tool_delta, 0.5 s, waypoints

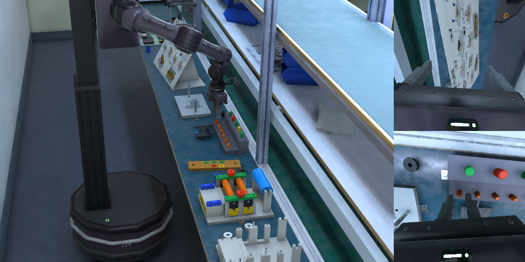R 87 1175 2305, 0 100 -1, 36 -1 -93, 24. L -76 922 2888, 0 100 0, -99 0 -11, 110. Base. Camera 1238, 0 48 88, 100 0 0

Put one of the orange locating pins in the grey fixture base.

R500500529500500500476 L500501500 B500500500
